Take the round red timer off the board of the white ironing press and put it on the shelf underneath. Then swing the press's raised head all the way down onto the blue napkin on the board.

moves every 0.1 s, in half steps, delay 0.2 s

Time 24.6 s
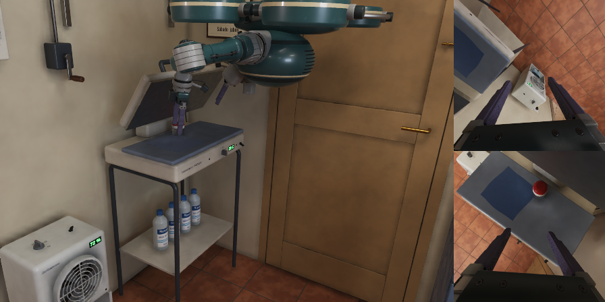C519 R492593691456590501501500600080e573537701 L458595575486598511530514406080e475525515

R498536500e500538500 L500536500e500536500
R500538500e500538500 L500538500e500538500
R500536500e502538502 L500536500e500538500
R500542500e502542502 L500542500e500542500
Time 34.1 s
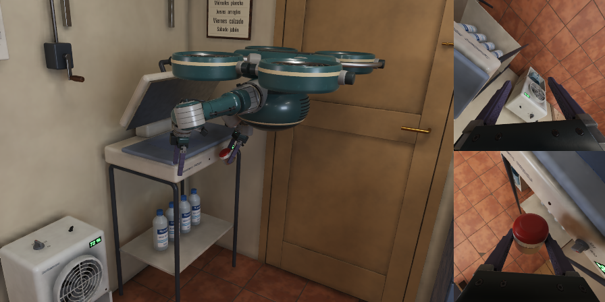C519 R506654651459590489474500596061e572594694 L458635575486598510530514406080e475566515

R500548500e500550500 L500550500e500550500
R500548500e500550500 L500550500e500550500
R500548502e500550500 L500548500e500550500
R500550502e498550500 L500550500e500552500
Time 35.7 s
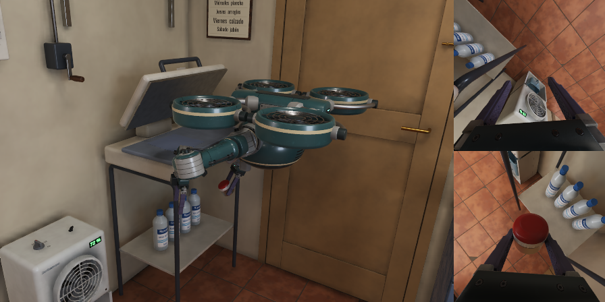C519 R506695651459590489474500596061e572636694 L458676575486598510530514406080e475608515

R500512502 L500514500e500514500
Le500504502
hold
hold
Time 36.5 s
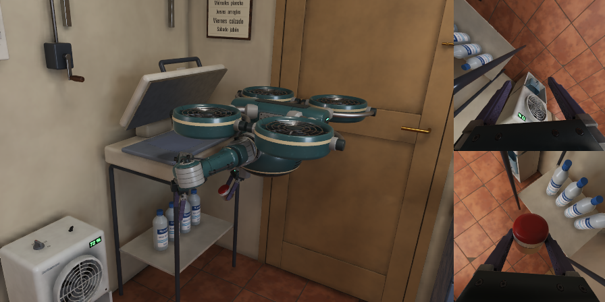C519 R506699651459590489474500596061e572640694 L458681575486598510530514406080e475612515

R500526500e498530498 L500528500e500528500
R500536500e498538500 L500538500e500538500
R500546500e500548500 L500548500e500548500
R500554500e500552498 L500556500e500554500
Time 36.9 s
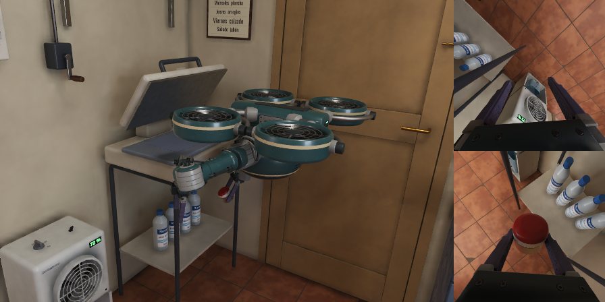C519 R506704651459590489474500596061e572645694 L458685575486598510530514406080e475617515

R500564500e501556496 L500564500e500556502
R500558500e500552498 L500558500e498552502
R502554500e500552498 L500554500e500552500
R500548500e500550500 L500550500e500550500
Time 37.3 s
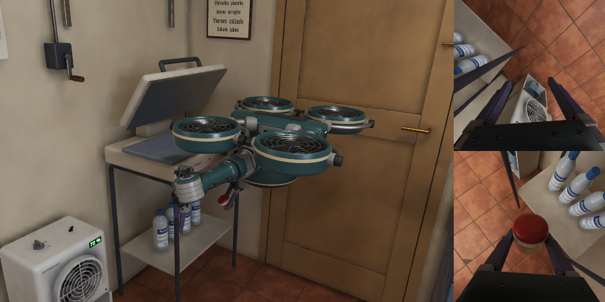C519 R506716651459590489474500596061e572656694 L458697575486598510530514406080e475627515

R500550500e500550500 L500550500e500550500
R500548500e500548500 L500548500e500548500
R500548500e500548500 L500548500e500550500
R500548502e500550500 L500550500e500550500
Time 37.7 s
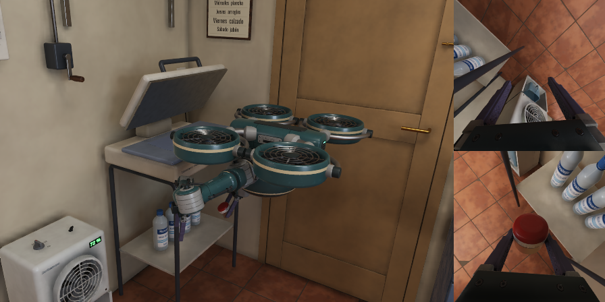C519 R506725651459590489474500596061e572665694 L458706575486598511530514406080e475637515

R500550502e500550500 L500550500e500550500
R500548502e500550500 L498550500e500550500
R500550500e498550498 L500552500e500552500
R500548500e498550498 L500550500e500550500
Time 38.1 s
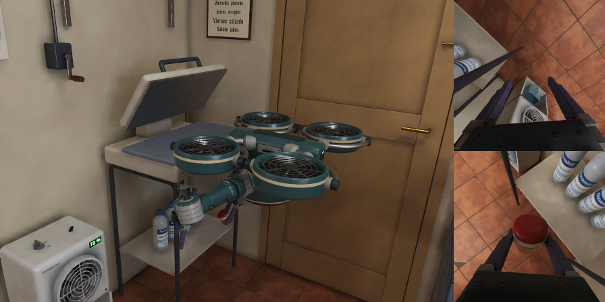C519 R506735651459590489474500596061e572675694 L458716575486598510530514406080e475647515

R500548500e498550498 L500548500e500550500
R500546500e498550500 L500548502e500550500
R500548500e498550500 L500550500e500550500
R500550500e500550500 L500550500e500550500
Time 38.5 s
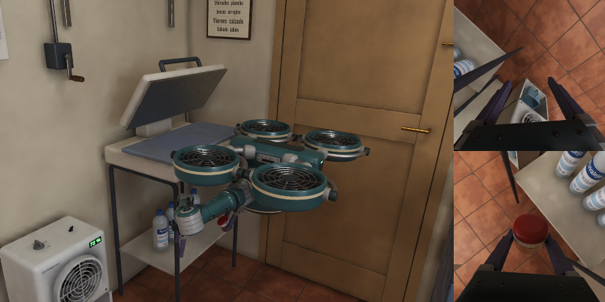C519 R506745651459590489474500596061e572685694 L458726575486598510530514406080e475657515

R500548500e500550500 L500548500e500550500
R500540500e498546500 L500540500e502548500
R500530500e498540502 L500532500e502540498
R500518502e498524500 L500520500e500526500
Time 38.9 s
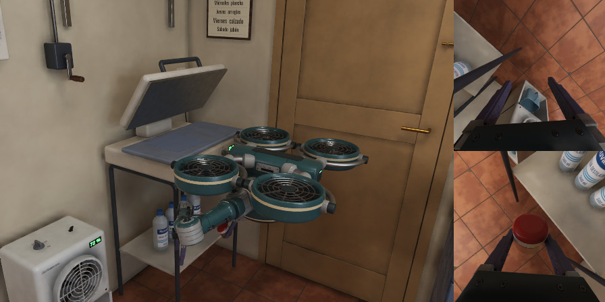C519 R506753651459590489474500596061e572692694 L458734575486598510530514406080e475664515

hold
hold
hold
hold
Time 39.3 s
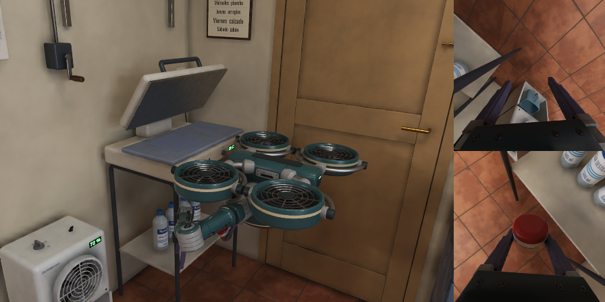C519 R506756651459590489474500596061e572697694 L458737575486598510530514406080e475669515

R483508505499500506500
R462514512496502513500
R435522523494502523500
R418526530493502530500
R406530534494504535500
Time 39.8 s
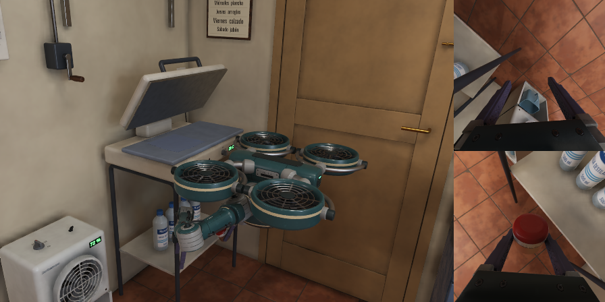C519 R501758652454588488474500597061e572698694 L458738575486598510530514406080e475669515

R402530534492504538500
R402530534492504538500
R401530537492504538500
R403530536492504538500e461542460
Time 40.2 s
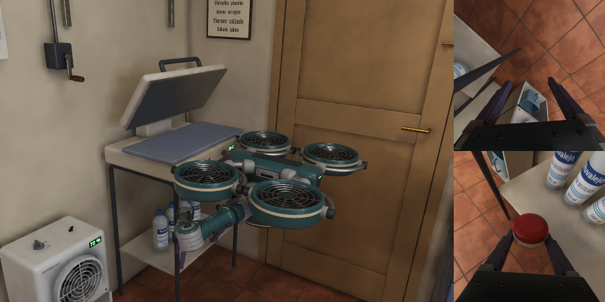C519 R483764659435575484476500597061e569703690 L458738575486598510530514406080e475669515

R406532534492504536500e448538458
R421538523492504526500e435526460
R437544512497502517500e423512466
R456546505499502508500
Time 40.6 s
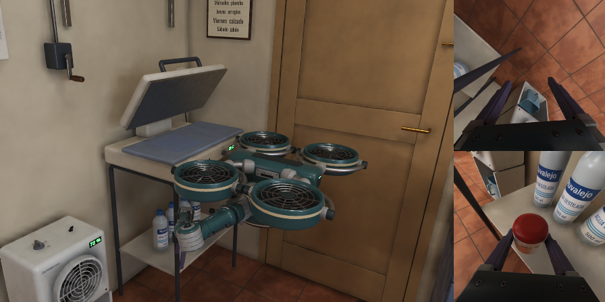C519 R465771665419556482478500598061e559710683 L458738575486598510530514406080e475669515

R469544499
R484536499
R494526499
hold
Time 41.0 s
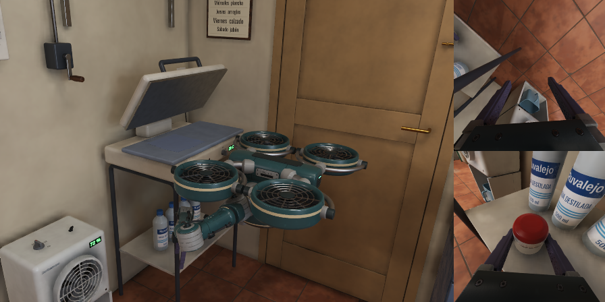C519 R457779665416552482479500598061e547710677 L458738575486598510530514406080e475669515

hold
hold
R504508501500500498519
hold
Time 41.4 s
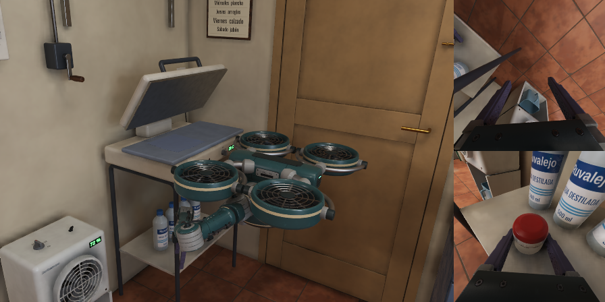C519 R456781665416551482479499598061e545710676 L458738575486598510530514406080e475669515

hold
R502506502
hold
hold
R512494502
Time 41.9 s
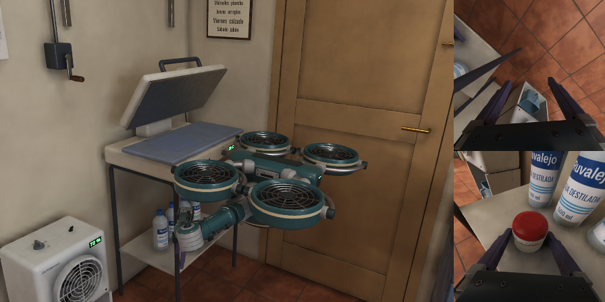C519 R456782666416552482479500598080e545711676 L458738575486598510530514406080e475669515

R532484507
R555472511
R570462517
R580460517497504496500
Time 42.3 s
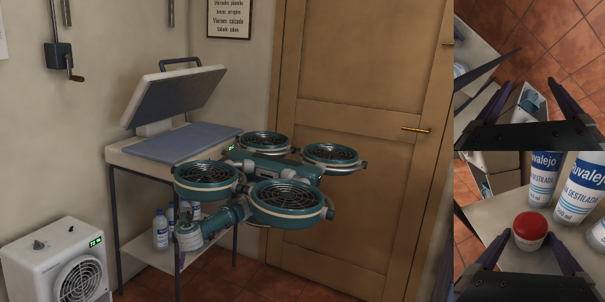C519 R459780666416552482479500598080e553711680 L458738575486598511530514406080e475669515

R586462516492512491500
R583470515489518484500
R580480515486524478500
R573488514486528474500
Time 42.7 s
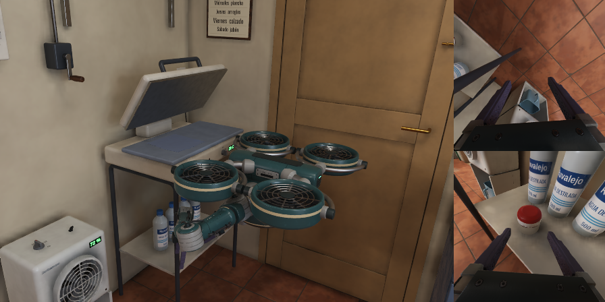C519 R475773669418555485484504599080e574711682 L458738575486598511530514406080e475669515

R569490515486530474500 L498500500
R569492513486530474500
R569492513484528474500e544482499
R571492511483528472500e537478506
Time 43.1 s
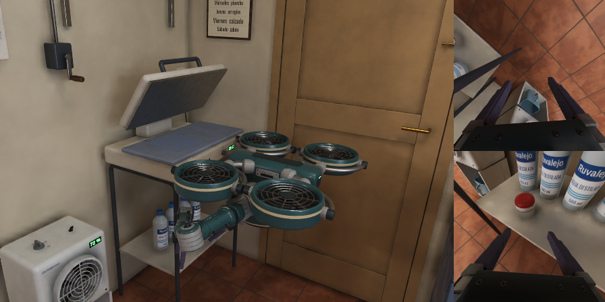C519 R489770672426567493503514599080e587710678 L458738575486598511530514406080e475669515

R571492511483528472500
R570492509483528472500
R570492509484528474500
R568490509486528474500
